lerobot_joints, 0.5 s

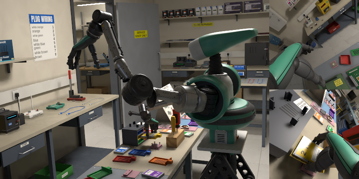R joints 58 46 -72 69 40 -96 117, 507 -427 76, -5 0 -100, -7 -100 0, 70, tips 15 3 125, 24 88 125, 7 89 125, -10 43 56, -22 42 51. L joints 105 48 -45 78 69 -113 19, 483 330 624, 0 0 -100, -100 1 0, 96, tips 15 12 123, 21 -106 124, 4 -106 125, -13 -107 122, -28 -104 102. Torso joints 406. Base. Camera -270 1522 763, 40 -90 -18, -91 -40 -6
{"right_j1.pos": 58.1, "right_j2.pos": 46.3, "right_j3.pos": -72.4, "right_j4.pos": 69.2, "right_j5.pos": 39.7, "right_j6.pos": -95.9, "right_j7.pos": 117.3, "right_grip.pos": 73, "right_thumb_x.pos": 14.8, "right_thumb_y.pos": 3.3, "right_thumb_z.pos": 124.6, "right_index_x.pos": 24.1, "right_index_y.pos": 88.5, "right_index_z.pos": 125.5, "right_middle_x.pos": 6.5, "right_middle_y.pos": 88.7, "right_middle_z.pos": 124.8, "right_ring_x.pos": -10.0, "right_ring_y.pos": 43.3, "right_ring_z.pos": 55.7, "right_little_x.pos": -21.9, "right_little_y.pos": 41.9, "right_little_z.pos": 50.6, "left_j1.pos": 105.5, "left_j2.pos": 47.9, "left_j3.pos": -45.1, "left_j4.pos": 77.7, "left_j5.pos": 68.6, "left_j6.pos": -113.0, "left_j7.pos": 19.4, "left_grip.pos": 100, "left_thumb_x.pos": 15.1, "left_thumb_y.pos": 12.0, "left_thumb_z.pos": 123.1, "left_index_x.pos": 21.1, "left_index_y.pos": -105.7, "left_index_z.pos": 124.2, "left_middle_x.pos": 4.0, "left_middle_y.pos": -106.2, "left_middle_z.pos": 125.3, "left_ring_x.pos": -12.5, "left_ring_y.pos": -106.9, "left_ring_z.pos": 121.6, "left_little_x.pos": -28.1, "left_little_y.pos": -104.4, "left_little_z.pos": 102.2, "t1.pos": 405.6, "forward.pos": 0.0, "left.pos": 0.0, "turn_left.pos": 0.0}

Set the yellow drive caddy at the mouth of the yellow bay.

{"right_j1.pos": 58.5, "right_j2.pos": 43.8, "right_j3.pos": -72.4, "right_j4.pos": 64.9, "right_j5.pos": 39.2, "right_j6.pos": -94.5, "right_j7.pos": 116.0, "right_grip.pos": 58, "right_thumb_x.pos": 17.8, "right_thumb_y.pos": 47.7, "right_thumb_z.pos": 116.4, "right_index_x.pos": 22.1, "right_index_y.pos": 66.4, "right_index_z.pos": 123.5, "right_middle_x.pos": 5.4, "right_middle_y.pos": 66.7, "right_middle_z.pos": 120.8, "right_ring_x.pos": -10.1, "right_ring_y.pos": 43.6, "right_ring_z.pos": 55.6, "right_little_x.pos": -21.5, "right_little_y.pos": 41.9, "right_little_z.pos": 50.5, "left_j1.pos": 105.4, "left_j2.pos": 47.9, "left_j3.pos": -45.0, "left_j4.pos": 77.8, "left_j5.pos": 68.6, "left_j6.pos": -113.0, "left_j7.pos": 19.4, "left_grip.pos": 100, "left_thumb_x.pos": 15.1, "left_thumb_y.pos": 12.0, "left_thumb_z.pos": 123.1, "left_index_x.pos": 21.1, "left_index_y.pos": -105.7, "left_index_z.pos": 124.2, "left_middle_x.pos": 4.0, "left_middle_y.pos": -106.2, "left_middle_z.pos": 125.3, "left_ring_x.pos": -12.5, "left_ring_y.pos": -106.9, "left_ring_z.pos": 121.6, "left_little_x.pos": -28.1, "left_little_y.pos": -104.4, "left_little_z.pos": 102.2, "t1.pos": 405.6, "forward.pos": 0.0, "left.pos": 0.1, "turn_left.pos": 0.0}
